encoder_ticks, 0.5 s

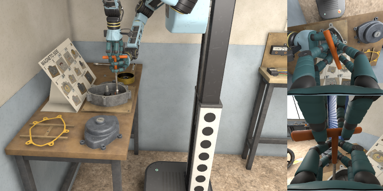R joints 53 42 -114 97 -127 -39 -96, 368 26 1059, 27 96 0, 96 -27 1, 0, tips 19 -4 130, 19 6 130, -19 5 131, -19 -5 131. L joints 117 8 -128 112 -73 51 169, 361 13 1112, 0 0 -100, 16 99 0, 22, tips 19 14 131, 19 -24 132, -19 -15 131, -19 18 131. Torso joints 923. Base. Camera 157 1164 1520, 5 -88 -47, -100 -6 0
2646,2523,750,3153,598,1599,958,0,19,-4,130,19,6,130,-19,5,131,-19,-5,131,3375,2143,591,3319,1213,2631,3973,22,19,14,131,19,-24,132,-19,-15,131,-19,18,131,923,0,0,2048

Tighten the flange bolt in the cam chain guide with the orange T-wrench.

2646,2524,750,3153,598,1599,958,0,19,10,123,19,-14,119,-19,-16,118,-19,17,119,3374,2143,591,3319,1213,2631,3973,11,19,5,130,19,-20,130,-19,-6,130,-19,16,130,923,0,0,2048
